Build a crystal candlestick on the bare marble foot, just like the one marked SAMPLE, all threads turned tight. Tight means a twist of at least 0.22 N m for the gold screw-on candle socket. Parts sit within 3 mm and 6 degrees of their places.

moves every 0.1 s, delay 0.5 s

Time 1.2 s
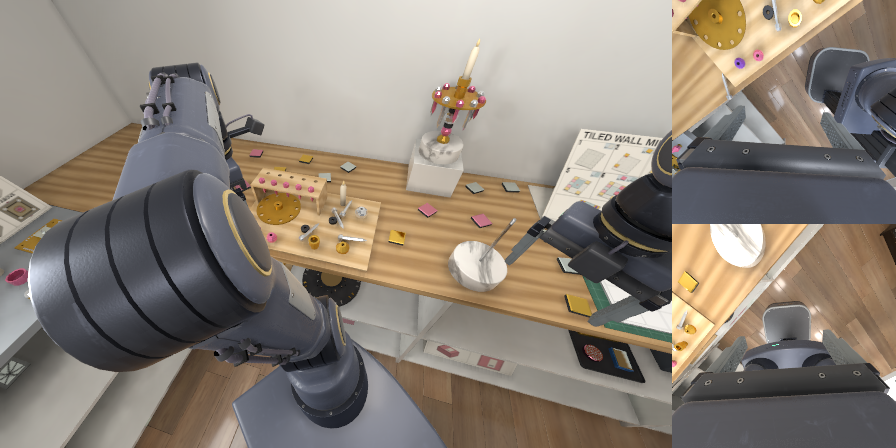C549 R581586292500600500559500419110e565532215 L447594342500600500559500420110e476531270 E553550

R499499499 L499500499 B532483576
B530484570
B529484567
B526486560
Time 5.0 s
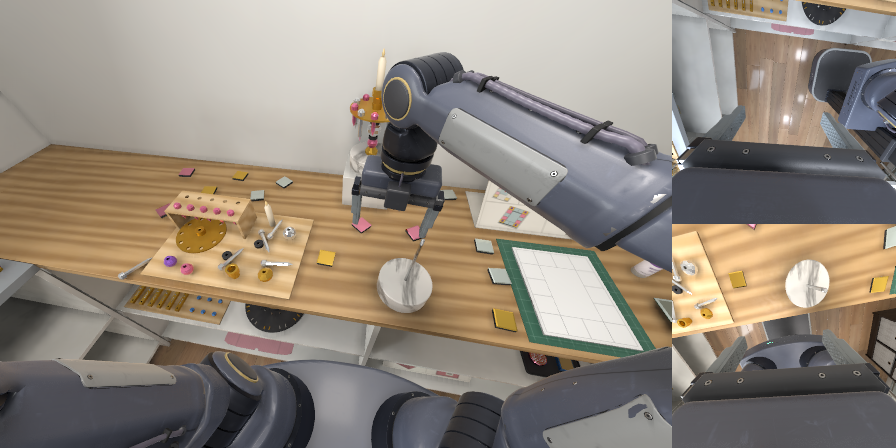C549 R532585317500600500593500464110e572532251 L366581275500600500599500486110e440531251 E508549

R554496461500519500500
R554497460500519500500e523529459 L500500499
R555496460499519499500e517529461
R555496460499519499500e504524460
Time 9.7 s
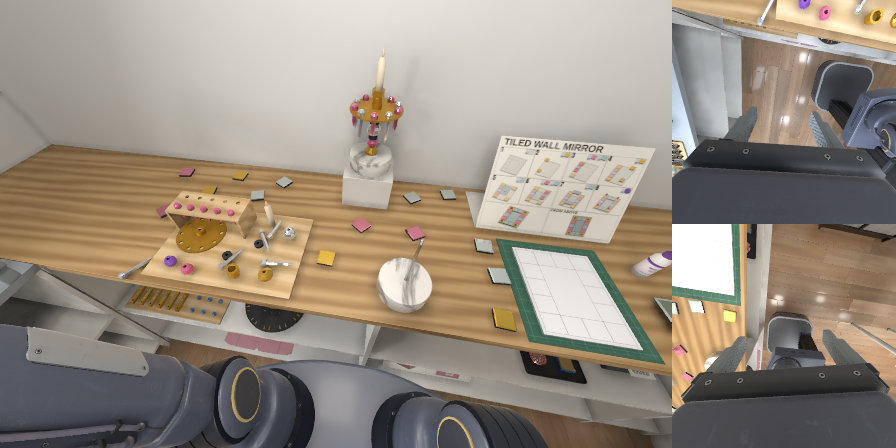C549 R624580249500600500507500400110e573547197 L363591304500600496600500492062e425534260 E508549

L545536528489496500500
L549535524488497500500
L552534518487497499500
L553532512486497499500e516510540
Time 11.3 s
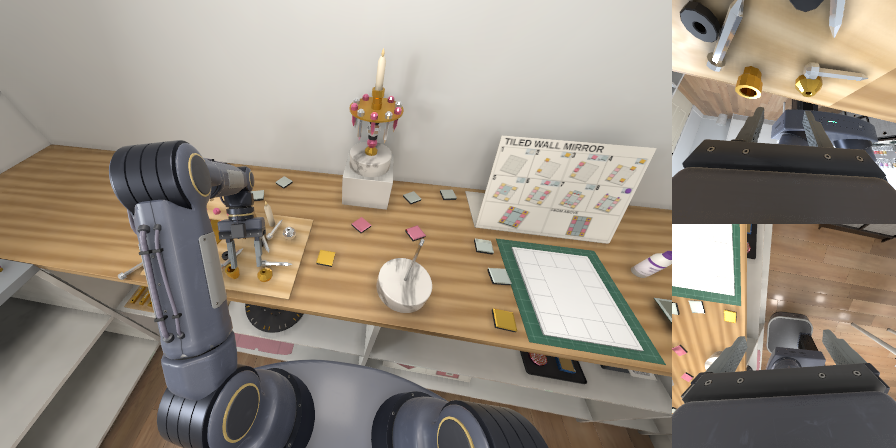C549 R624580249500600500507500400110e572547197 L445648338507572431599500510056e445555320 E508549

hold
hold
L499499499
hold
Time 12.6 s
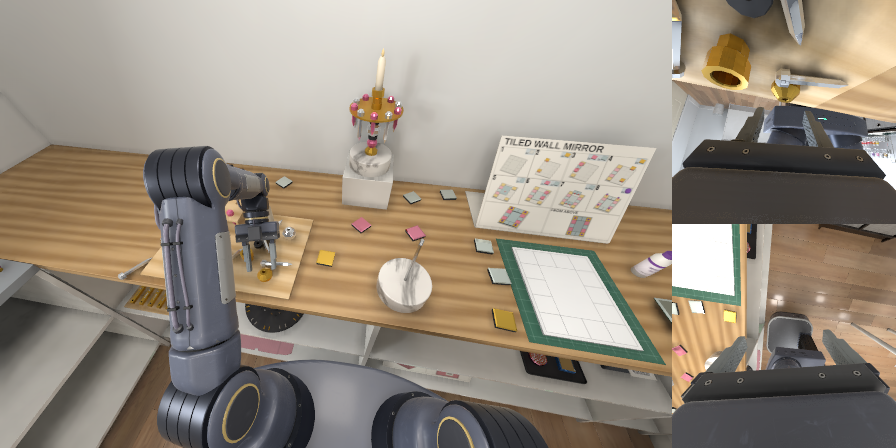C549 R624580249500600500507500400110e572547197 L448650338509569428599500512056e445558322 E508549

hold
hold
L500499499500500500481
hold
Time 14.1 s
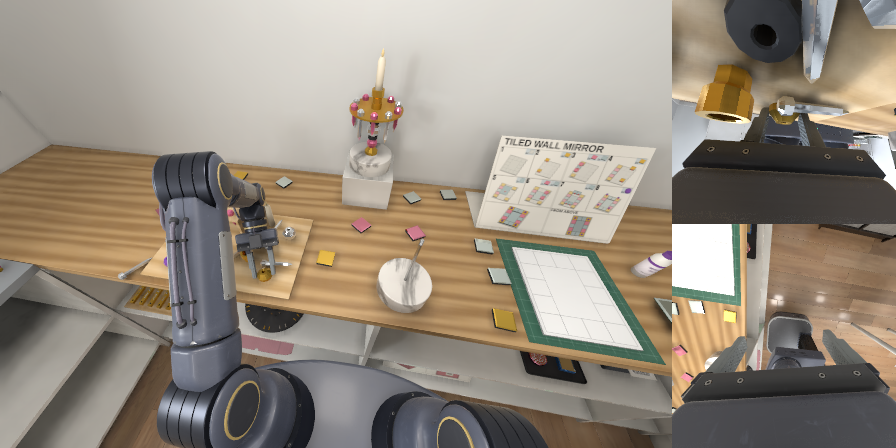C549 R624580249500600500507500400110e572547197 L448658338516569430598500522042e444561325 E508549

L499489499
L500476499
L504467499500499500500
L511463498499496500500
L528464497500491500500
L545467497500486500500
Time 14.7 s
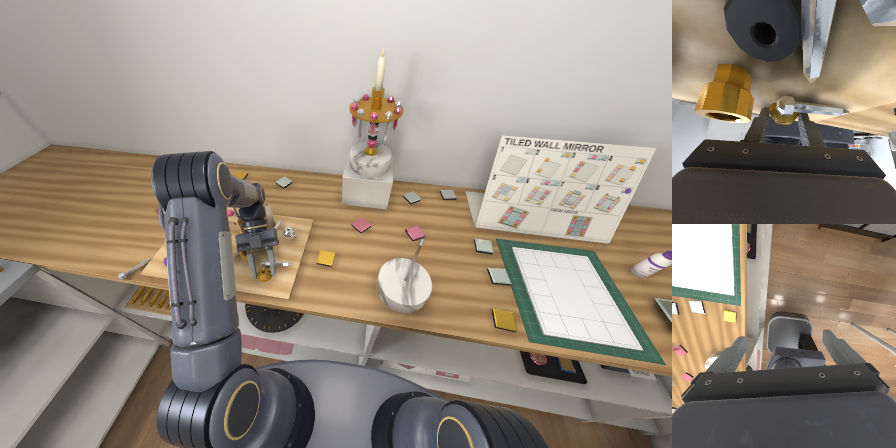C549 R624580249500600500507500400110e572547197 L448656338516570430598500522042e444560324 E508549

L556466497500483500500
L559465497500482499500e512482478
L561464496500482499500
L561464497500481499500
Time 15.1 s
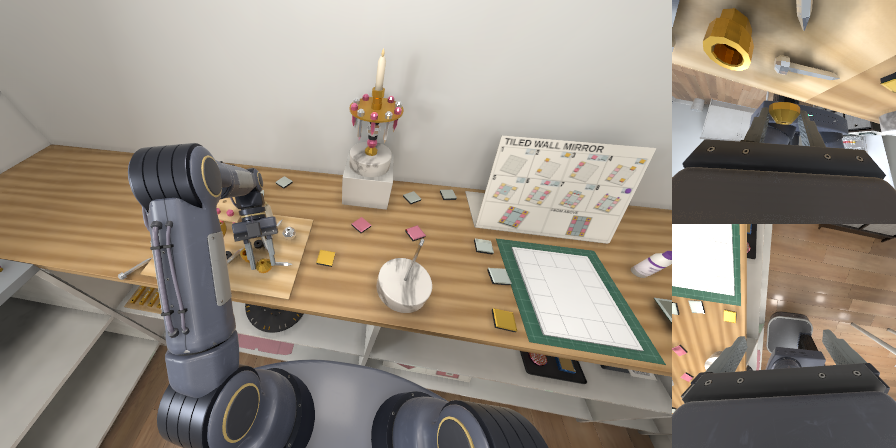C549 R624580249500600500507500400110e572547197 L457640338522570432595500531042e445552317 E508549

L560464498500481499500
L559465498500481499500
L561464498500481500500
L561464498500481500500
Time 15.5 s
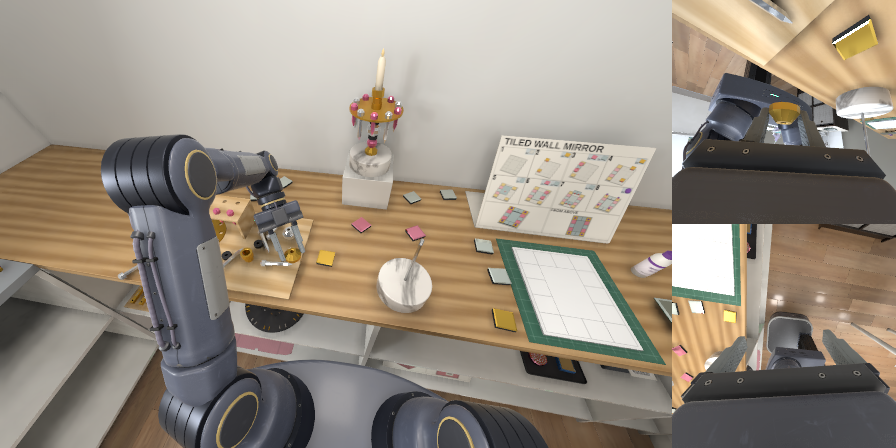C549 R624580249500600500507500400110e572547197 L479627337537570439585500552042e449544307 E508549

L560464499500481499500
L556466499500482499500
L549471499500484499500
L536482499501488499500
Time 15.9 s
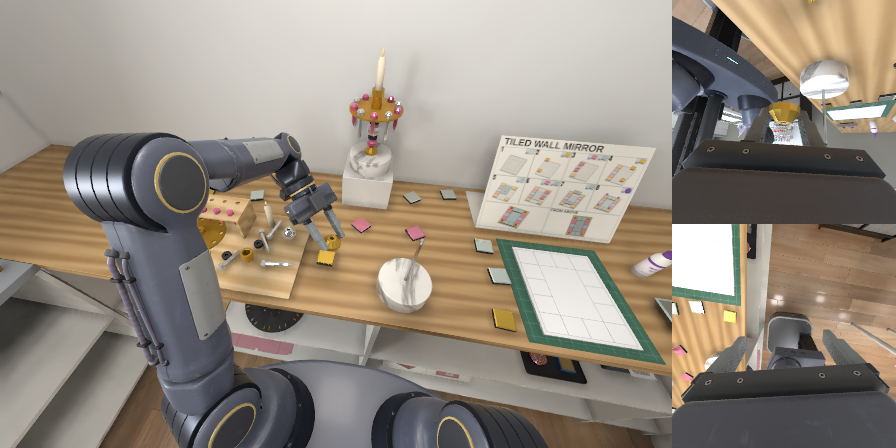C549 R624580249500600500507500400110e572547197 L506612336552570452568500574042e452538297 E508549

L522496500501492499500
L510508500
L502509500500499500500
hold
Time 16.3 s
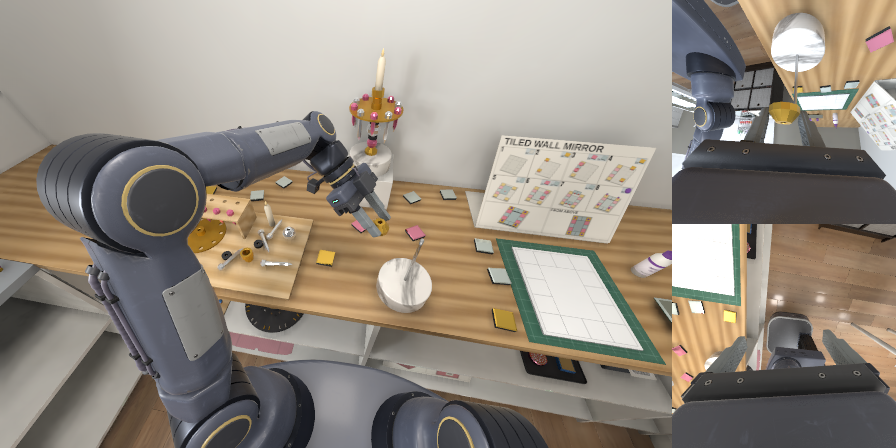C549 R624580249500600500507500400110e572547197 L530597335563570466547501588042e455535290 E508549

hold
L499499500
L500499499
L506499496
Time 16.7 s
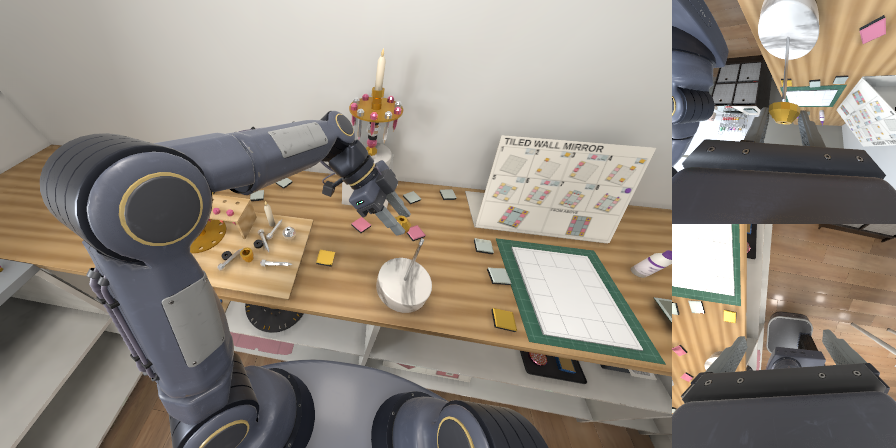C549 R624580249500600500507500400110e572547197 L536598335566570471540500592042e457535289 E508549

L513499493
L519499490
L522499489e512499496
L520499490500500499500
L515499492
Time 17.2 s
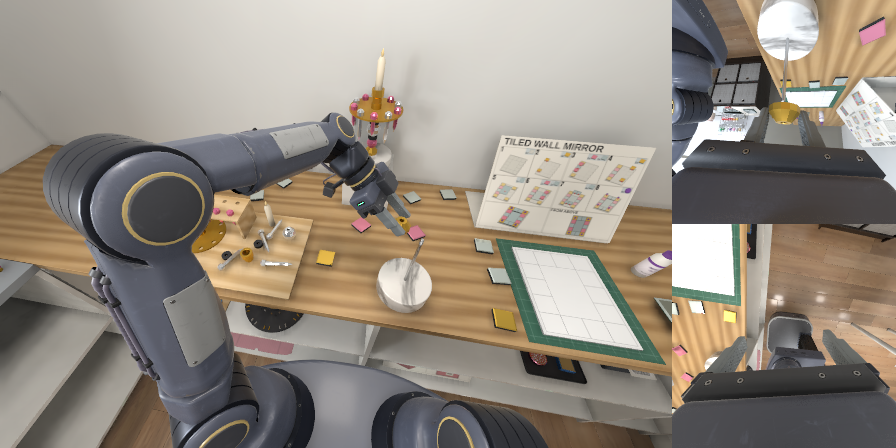C549 R624580249500600500507500400110e572547197 L537598335566570471540500592042e457535289 E508549

L507499495
L501499498
hold
hold
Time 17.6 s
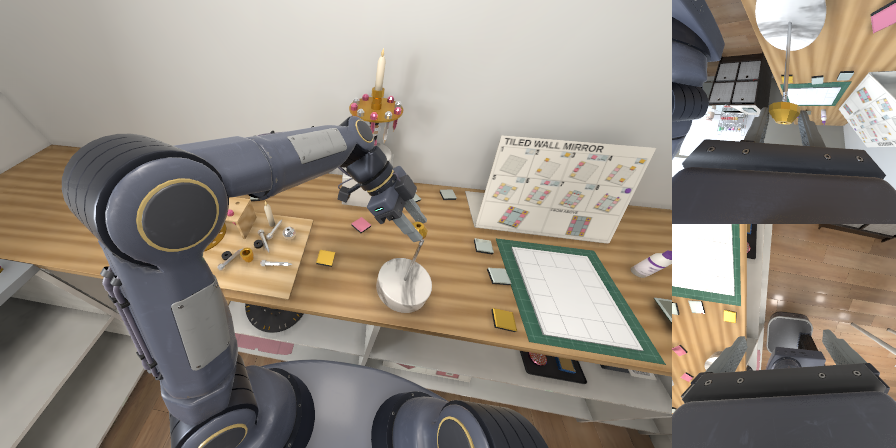C549 R624580249500600500507500400110e572547197 L546598331566570471540500592042e462535288 E508549

hold
hold
L498499500
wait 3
L499501500
L499503500
L499505500
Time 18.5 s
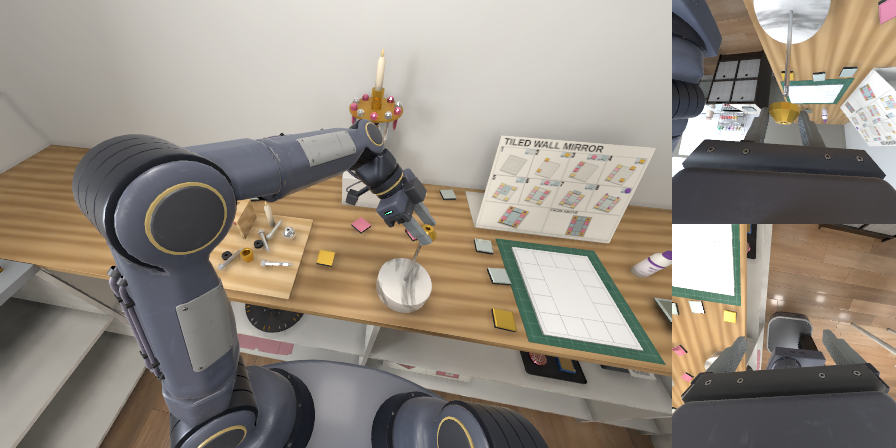C549 R624580249500600500507500400110e572547197 L548598330566569471540500592042e462535288 E508549

L498505500
L498505499
L499505499
L499506500
L498506500
L498505499
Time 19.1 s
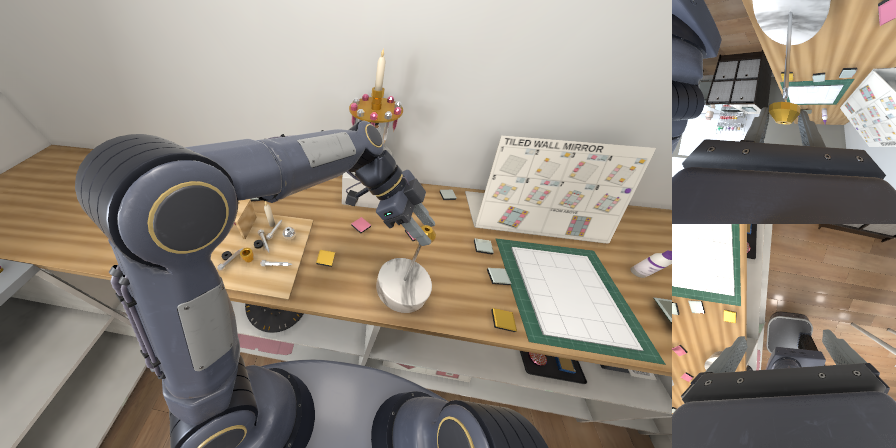C549 R624580249500600500507500400110e572547197 L548600330566569471540500592042e463535289 E508549

L499504499
L499503500
hold
hold
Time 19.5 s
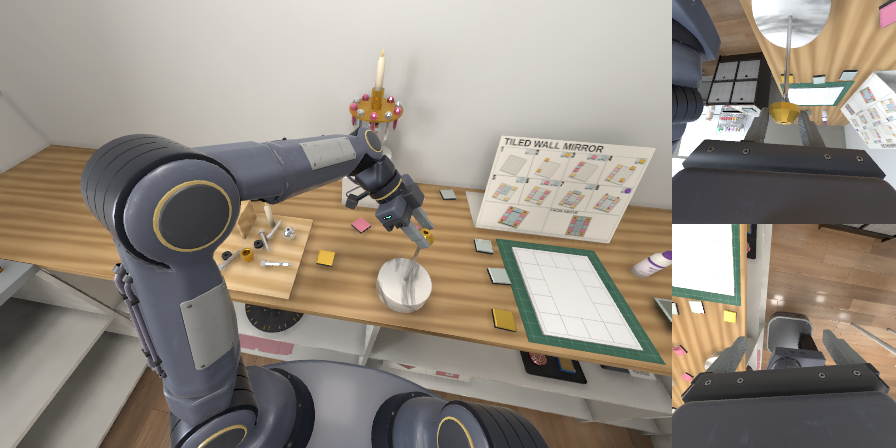C549 R624580249500600500507500400110e572547197 L548603330566569471540500592042e463535289 E508549

L499509499
L499521499
L499533499
L499540500
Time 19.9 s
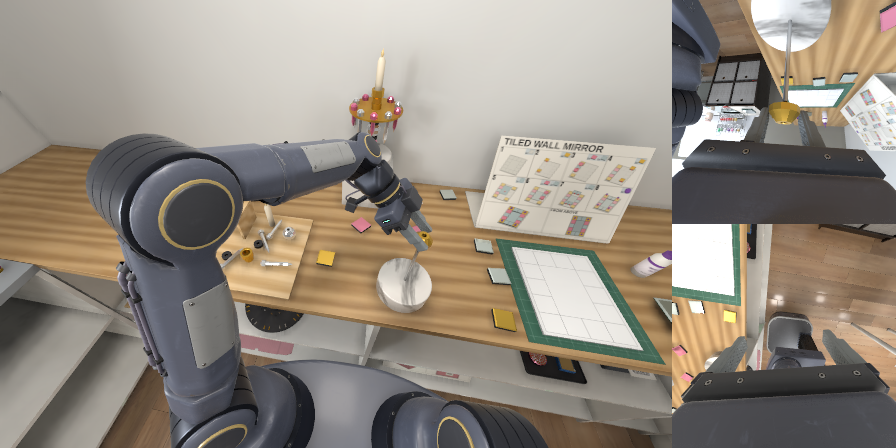C549 R624580249500600500507500400110e572547197 L548604330566569471540500592042e463536290 E508549

L499543500
L498542500
L498543499e514512517
L498543499500499500500
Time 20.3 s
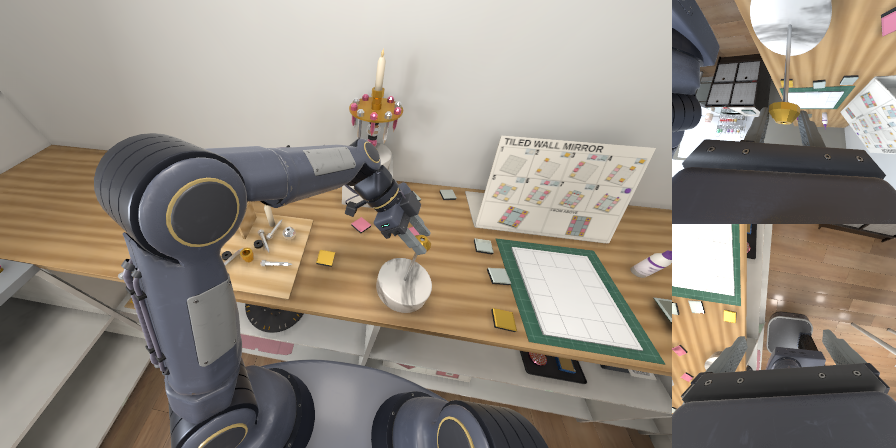C549 R624580249500600500507500400110e572547197 L548611330566569471540500592042e465537293 E508549

L499538499
L499531500
L498521500500500500500
L498512499
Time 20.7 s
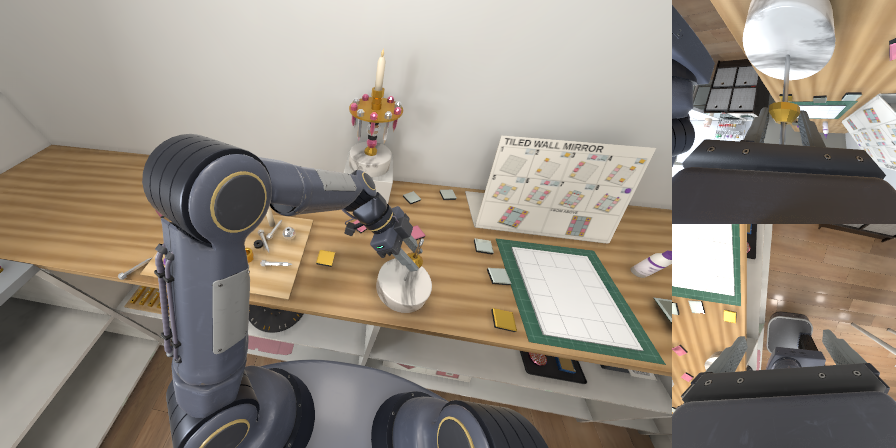C549 R624580249500600500507500400110e572547197 L548629330566569471540500592042e470542300 E508549

L499505499
hold
hold
L499500500500500500510
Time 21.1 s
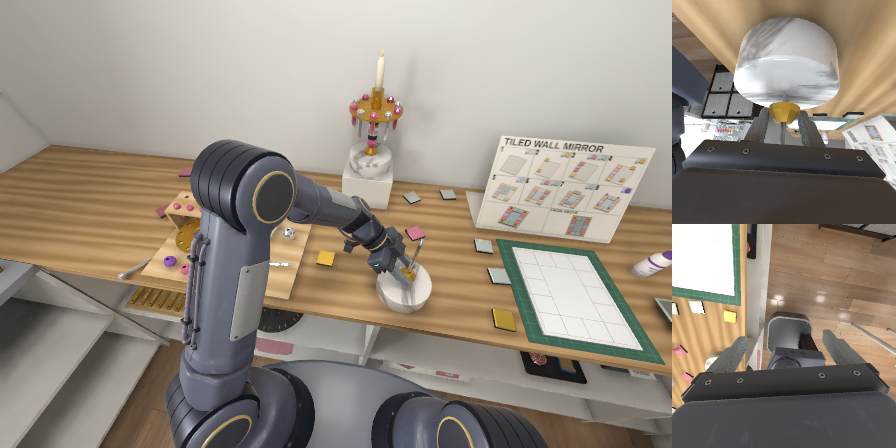C549 R624580249500600500507500400110e572547197 L548646330566569471540500592042e474547307 E508549

hold
hold
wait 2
L499499499
hold
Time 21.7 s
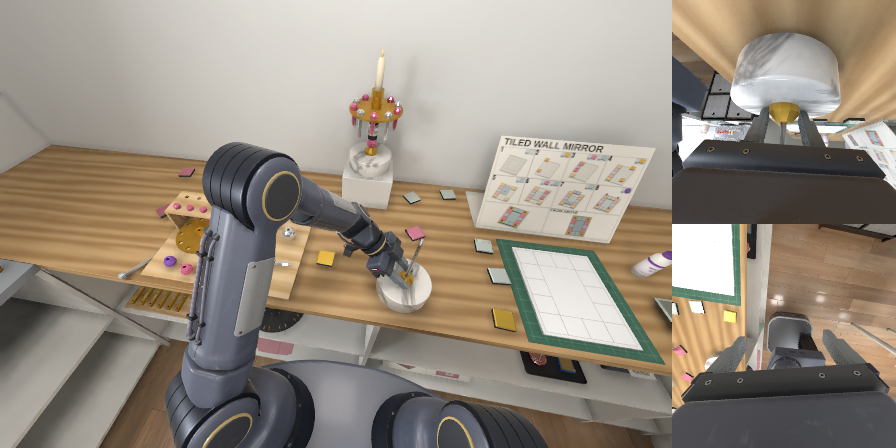C549 R624580249500600500507500400110e572547197 L548647330566569471540500592042e475548308 E508549

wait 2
L492492502
L484484506
L475477509501502501500
L467477511502505503500
L456486513505513508500
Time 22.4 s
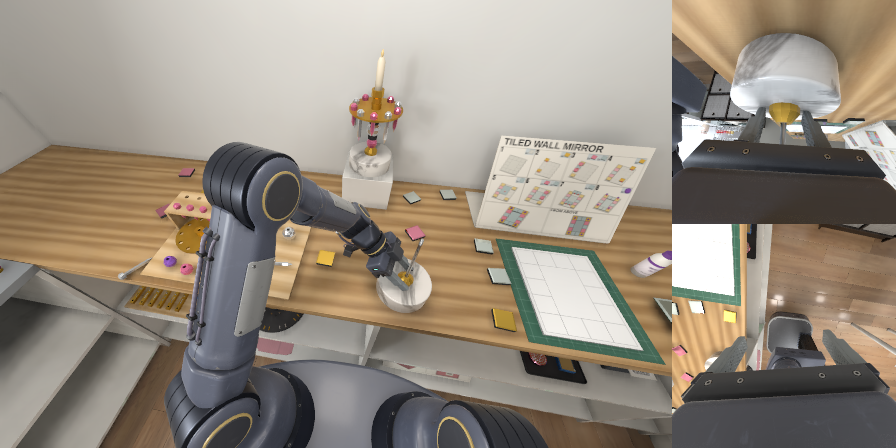C549 R624580249500600500507500400110e572547197 L548648330566569471540500592052e475548308 E508549

L443496516508523514500
L435502518512529518500
L431505519516531518500e502498495
L429505521519533517500
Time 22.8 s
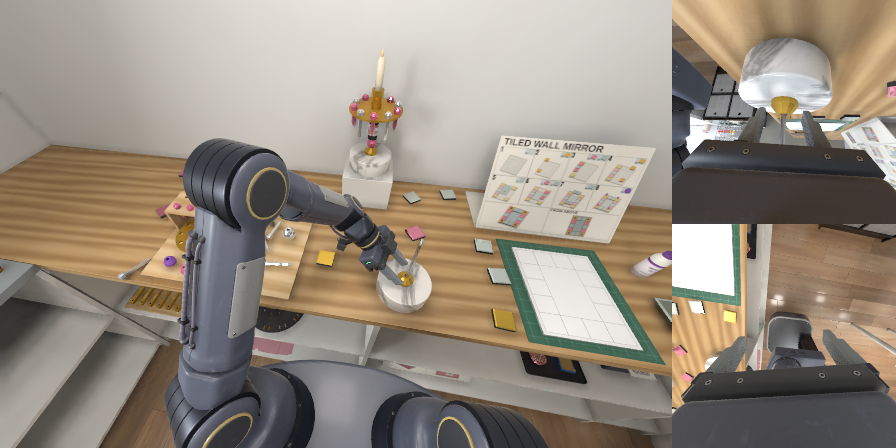C549 R624580249500600500507500400110e572547197 L541640333565570471541500591052e468544304 E508549

L430504522521534515500
L429503522522534512500
L431503520522534509500
L433503518522534505500
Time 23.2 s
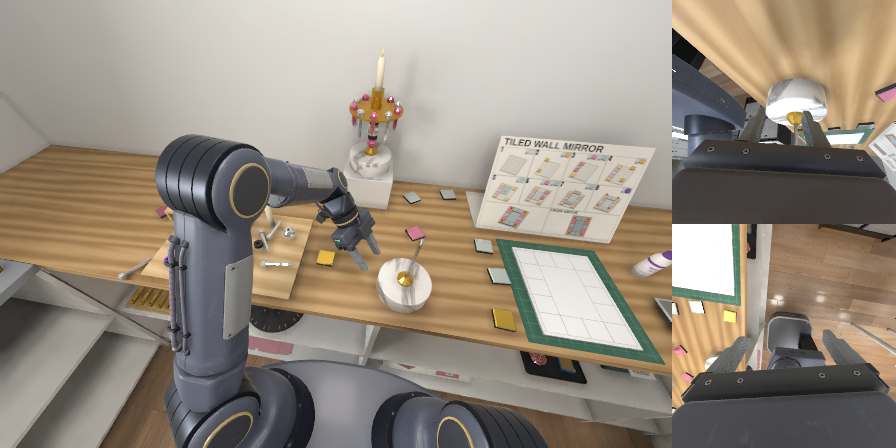C549 R624580249500600500507500400110e572547197 L516639340537586465570499572052e466543303 E508549

L433502515522534502500
L433501511521535500500
L437501506519534498500
L444501502516530496500
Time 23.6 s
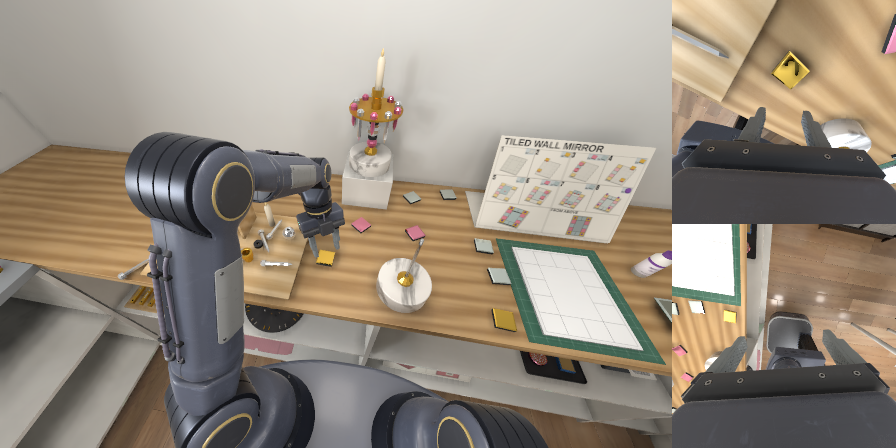C549 R624580249500600500507500400110e572547197 L486640350506599484596499530052e459538297 E508549

L452500500513525496500
L457500498511523496500
L457501495509523495500
L459500493508523494500
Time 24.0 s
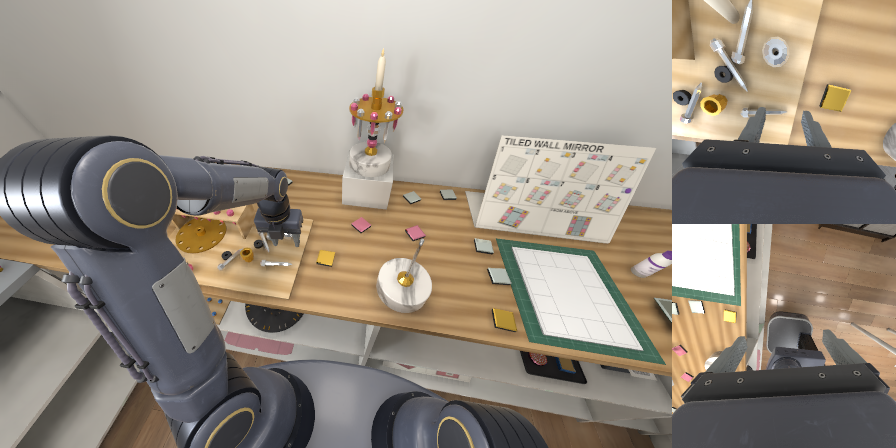C549 R624580249500600500507500400110e572547197 L455641356506598516596499472052e439535287 E508549

L457500492507524493500
L453500490507526492500
L449500487507528492500
L444500485507531490500
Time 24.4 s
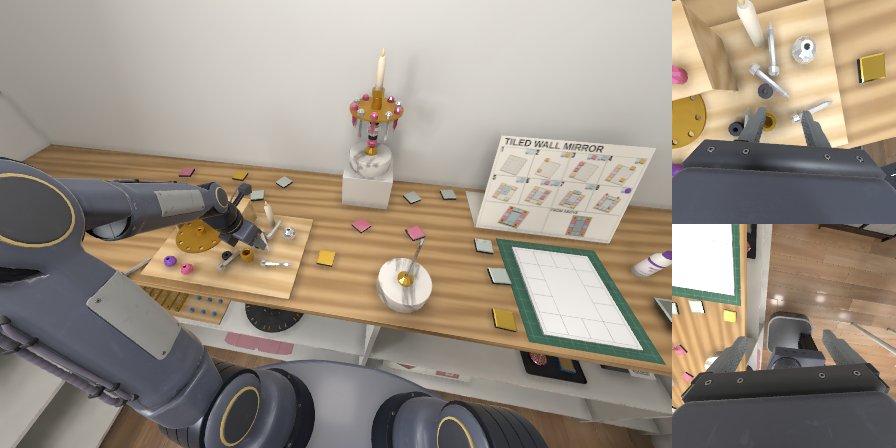C549 R624580249500600500507500400110e573547197 L437642356519594527583499444052e427536280 E508549

L443501484506532489500
L449504484504528490500
L461507487502521492500
L475513491501514495500e481528521
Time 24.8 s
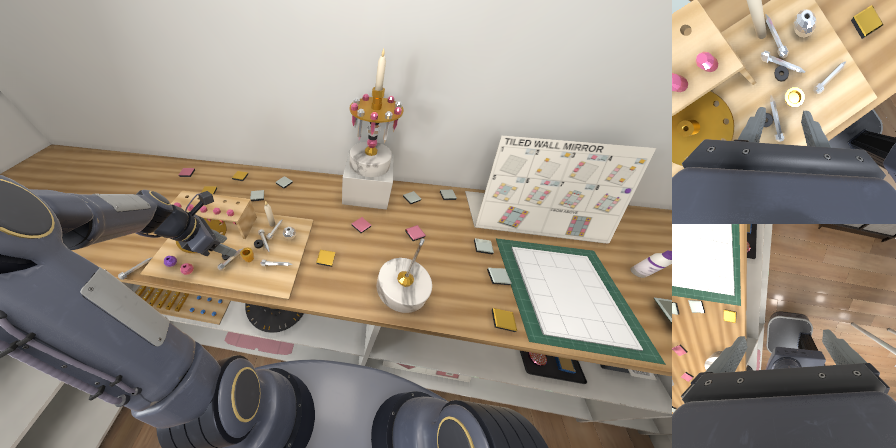C549 R624580249500600500507500400110e572547197 L418642352540588526557499418052e419540284 E508549

L489517495500507497500e490519515
L498512498
hold
hold
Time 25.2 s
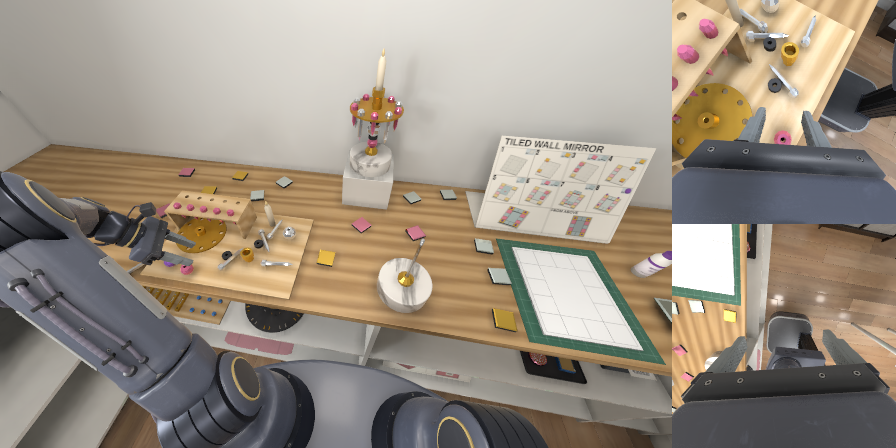C549 R624580249500600500507500400110e573547197 L395643345560579511518500402052e406554296 E508549

hold
hold
hold
L501500500
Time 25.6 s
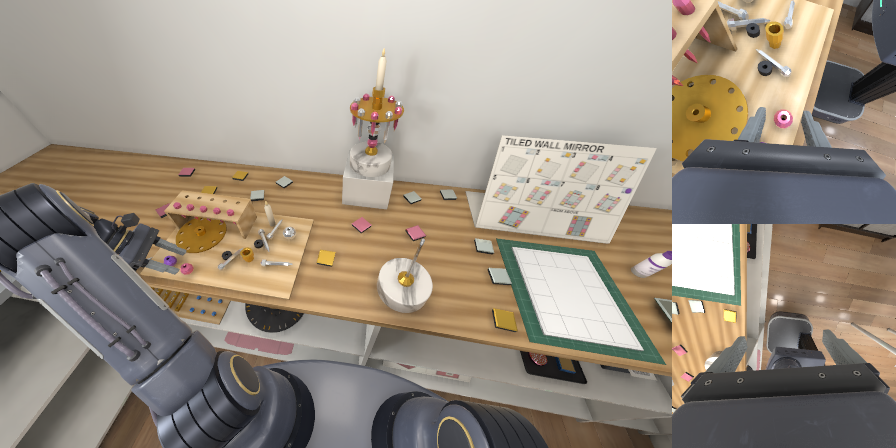C549 R624580249500600500507500400110e573547197 L390648344565576505508500400052e403559301 E508549

L502499500
L502499499
hold
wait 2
L501509500500500501494
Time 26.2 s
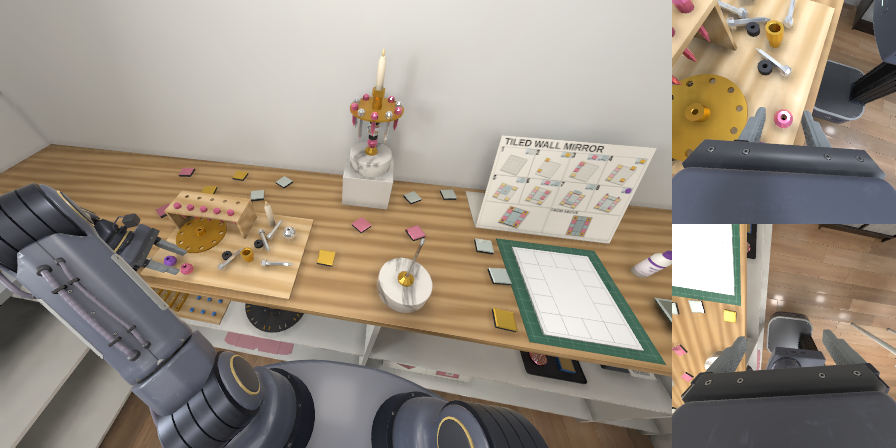C549 R624580249500600500507500400110e573547197 L391648344564576505509500400052e403559301 E508549

L501518500
L501521499500501500500
L500518499
L501510500
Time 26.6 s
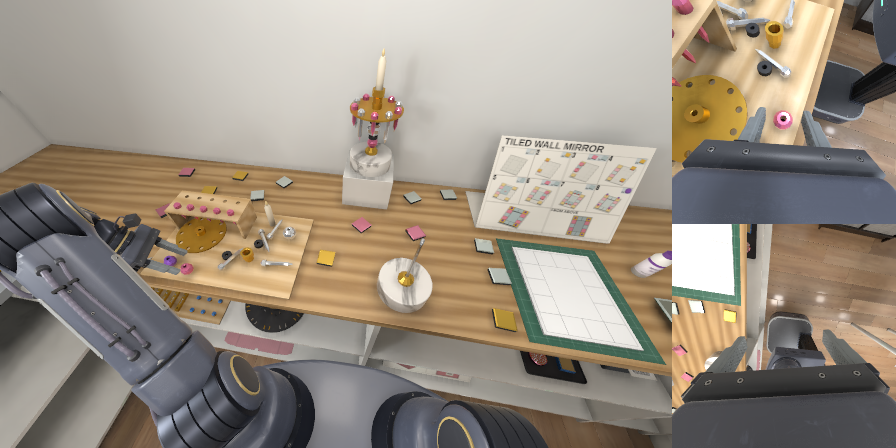C549 R624580249500600500507500400110e573547197 L391648344564576505509500400052e404559300 E508549

L501503500
hold
hold
hold
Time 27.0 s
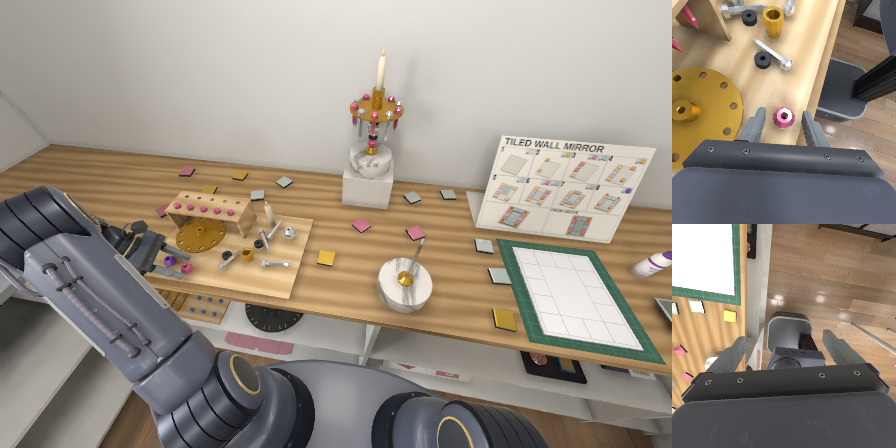C549 R624580249500600500507500400110e573547197 L391657344564577505508500400046e402562303 E508549

hold
L500499499500500500482
hold
hold
L500500500
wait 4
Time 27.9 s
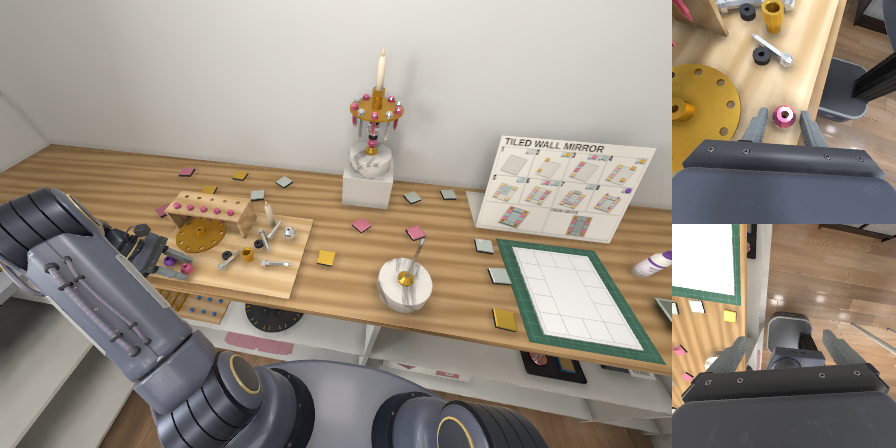C549 R624580249500600500507500400110e573547197 L391657344564577505508500400046e401563303 E508549

L501499499500500500495
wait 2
L500500500
hold
L500494500
L500483500
L502473499
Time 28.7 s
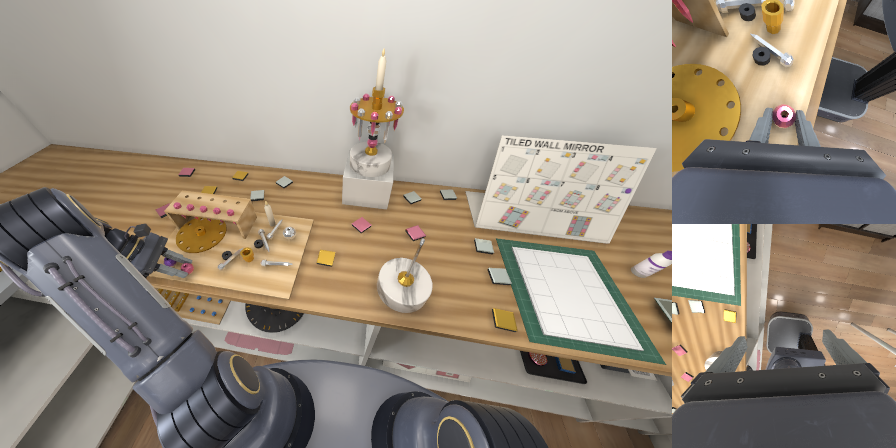C549 R624580249500600500507500400110e573547197 L391657344564577505508500400033e401563303 E508549

L506467499
L517469498500502500500
L533476496500505500500
L548479496500507500500
L557480495500508499500
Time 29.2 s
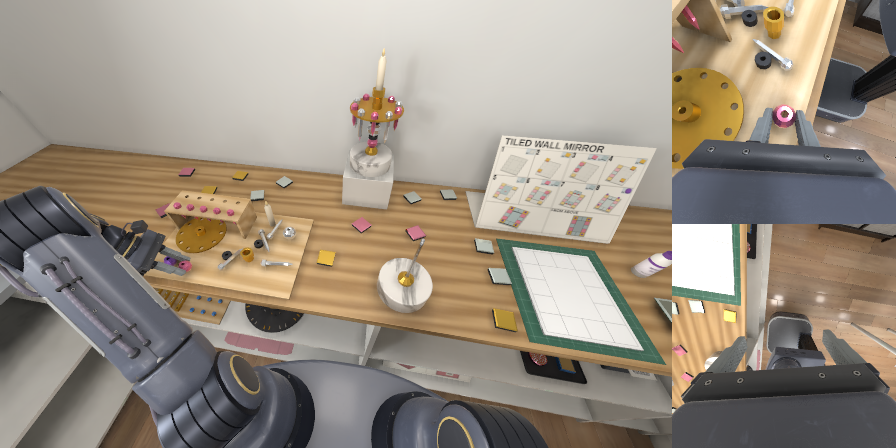C549 R624580249500600500507500400110e573547197 L391651344564577505508500400033e403560301 E508549

L562479494500509499500
L561479494500509500500
L563478494500509500500
L562479494500508500500
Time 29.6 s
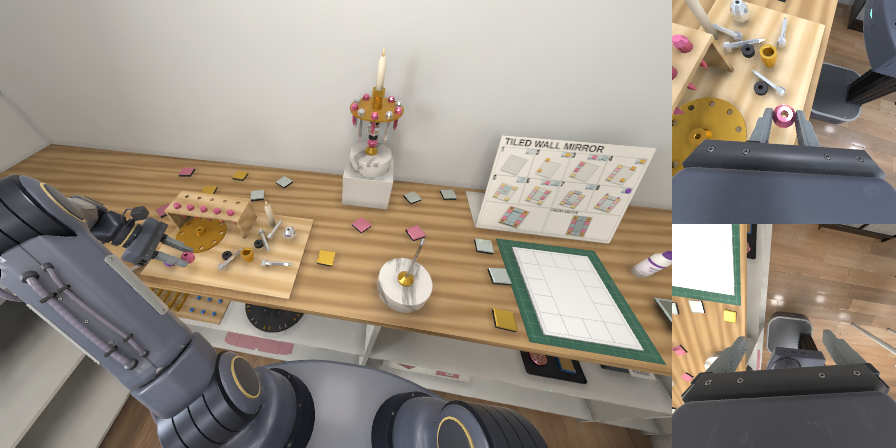C549 R624580249500600500507500400110e573547197 L404640343564577501502500400033e410550295 E508549

L562479494500508500500
L561479494500508499500
L562479495500509499500
L563479495500509499500
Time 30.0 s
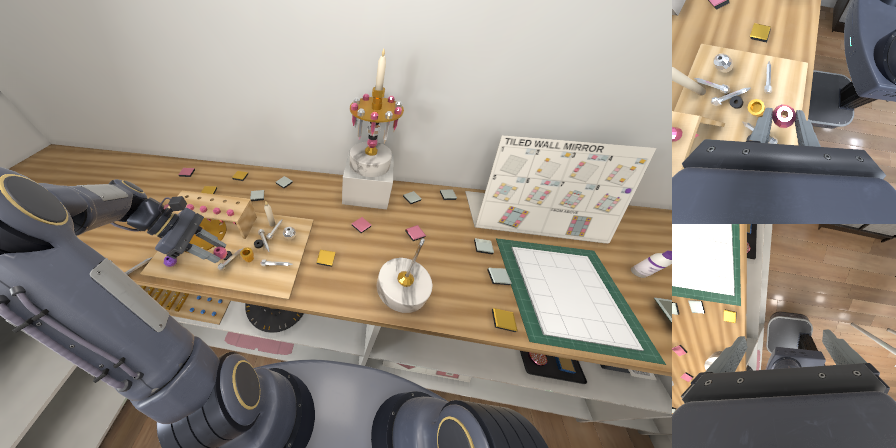C549 R624580249500600500507500400110e573547197 L431631340564577493488500401033e419541285 E508549

L562479494500508500500
L562478494500508500500
L562478495500509499500
L561479495500509499500
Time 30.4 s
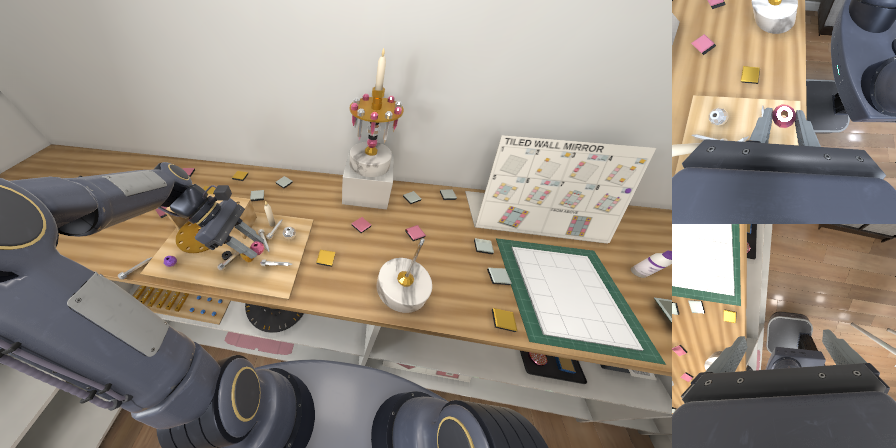C549 R624580249500600500507500400110e572547197 L459622338562577485476500403033e423537279 E508549

L562479495500508499500e517500519
L562479495500508499500e521500521
L562479495500508499500
L562479495500508499500
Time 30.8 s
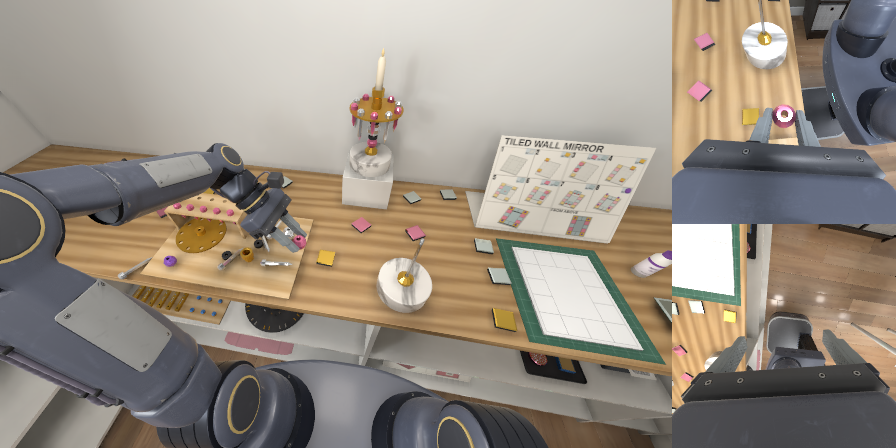C549 R624580249500600500507500400110e572547197 L489612335559577475462500408033e426537282 E508549

L560479495500508500500
L560479495500508500500
L554482495500508499500
L544487495500506499500
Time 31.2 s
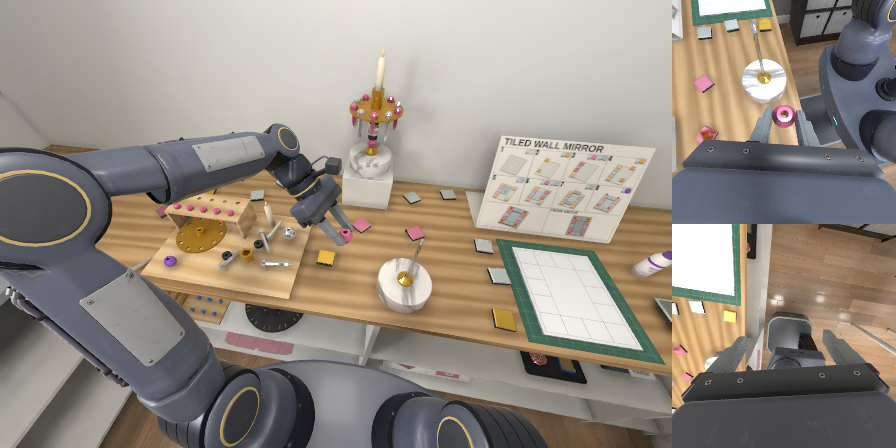C549 R624580249500600500507500400110e572547197 L513604333556577469452500412033e435537291 E508549

L530496497500504499500
L515508498
L505511499
hold
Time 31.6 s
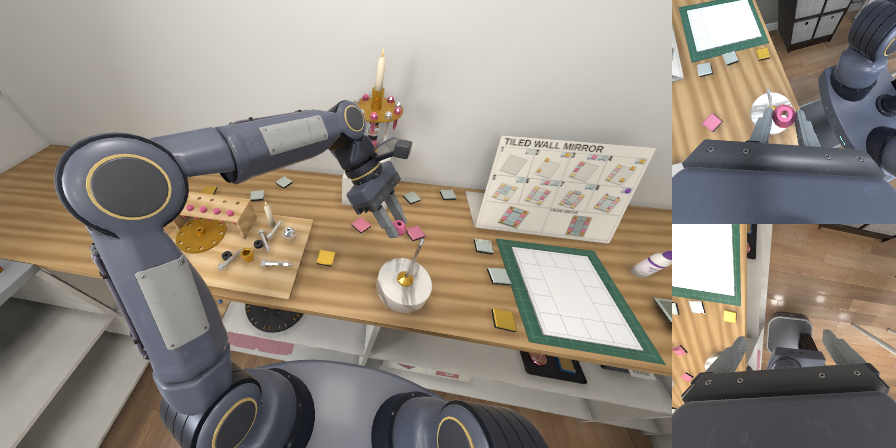C549 R624580249500600500507500400110e572547197 L541595330551577461440499420033e450541302 E508549

hold
L499500499
hold
L499501500
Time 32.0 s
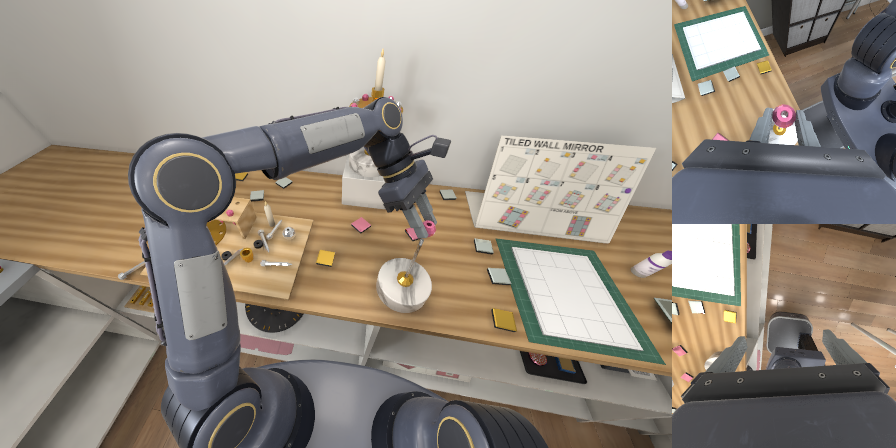C549 R624580249500600500507500400110e572547197 L547597330550577460438499421033e456543305 E508549

L499503500
L499504500
L498505499
L498505499
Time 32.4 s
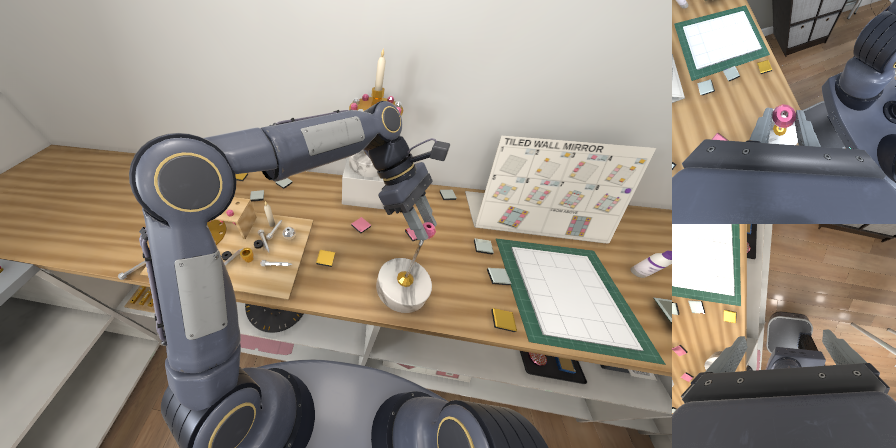C549 R624580249500600500507500400110e572547197 L547598330550577460438500421033e456543306 E508549

L499505499
L500505499
L499505500
L498505500
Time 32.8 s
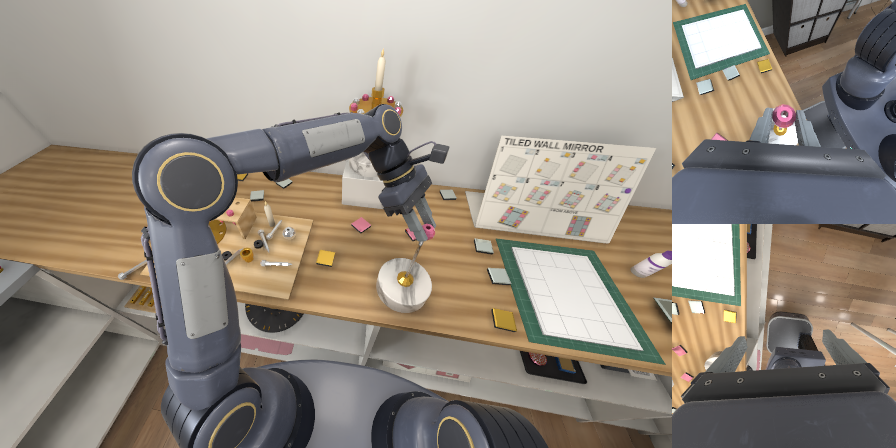C549 R624580249500600500507500400110e572547197 L547600330550577460438499421033e456543306 E508549

L498505499
hold
hold
hold
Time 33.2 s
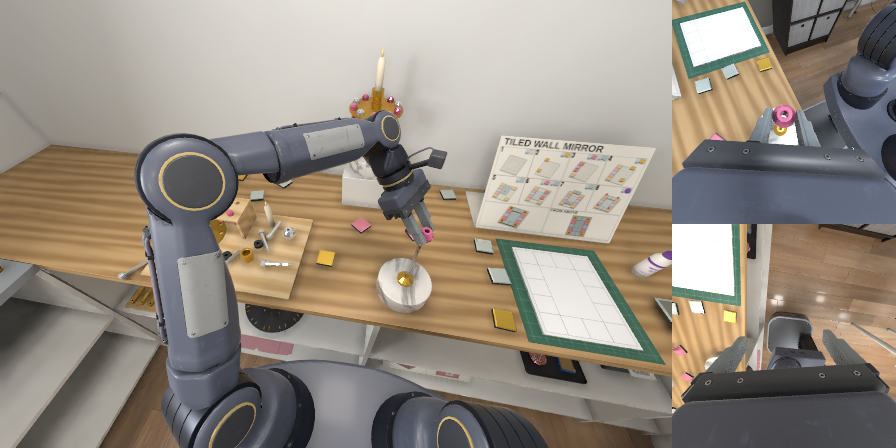C549 R624580249500600500507500400110e572547197 L548602330550577460438500421033e456544307 E508549

hold
hold
L498499500
hold
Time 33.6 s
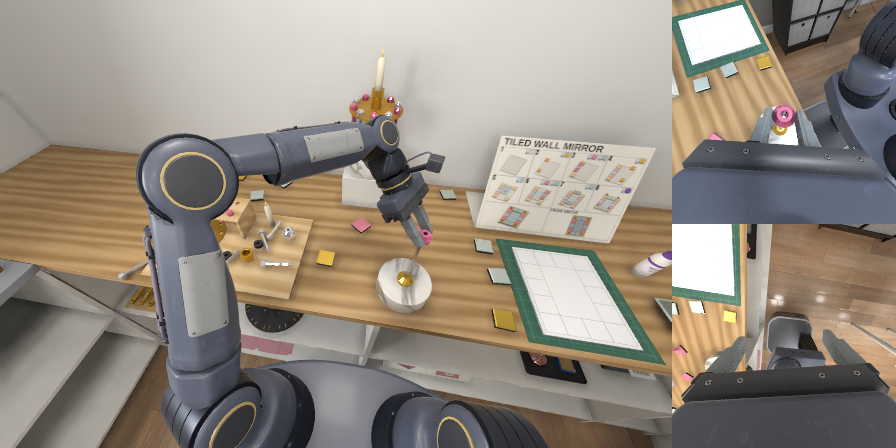C549 R624580249500600500507500400110e572547197 L547603330550577460438500421033e456544307 E508549

hold
L498501499
L499511499
L499524499
L499536500
L498543500e506508510
L498546499
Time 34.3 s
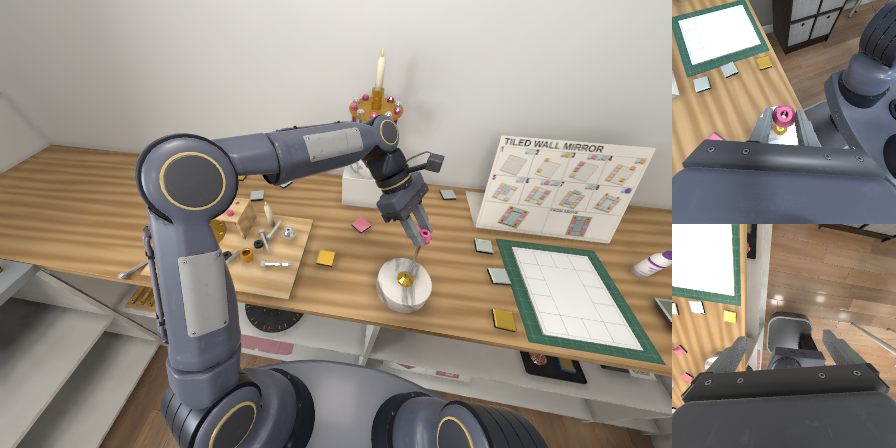C549 R624580249500600500507500400110e572547197 L547604330550577460438500421033e456544307 E508549

L499546499501500500500
L499541500
L499538499
L498526499
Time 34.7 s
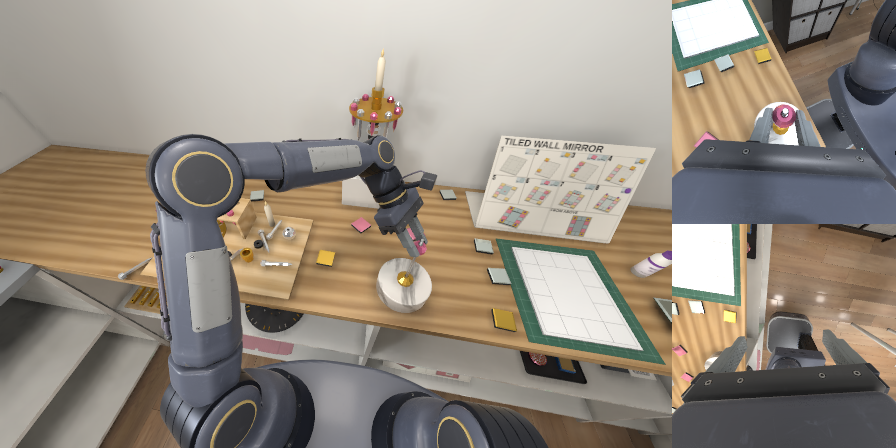C549 R624580249500600500507500400110e572547197 L547618330550576460438499421033e458547311 E508549

L498515499
hold
L499501499
hold
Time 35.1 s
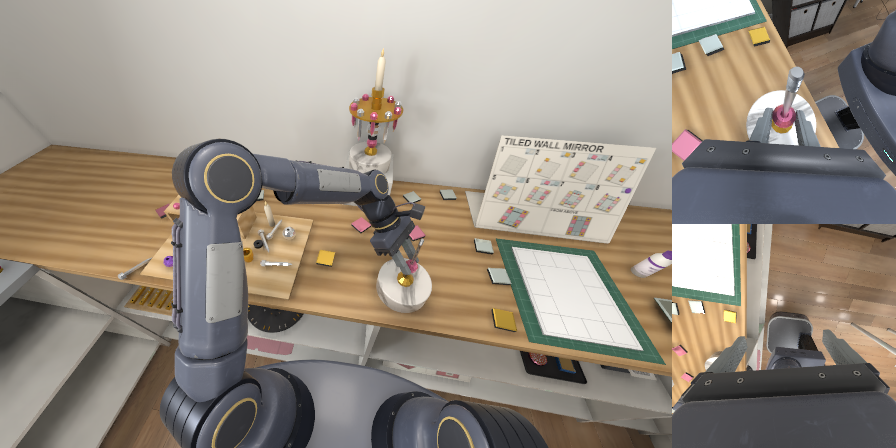C549 R624580249500600500507500400110e572547197 L547637330550577460438500422033e460552317 E508549

hold
L499500499500500500510
hold
hold
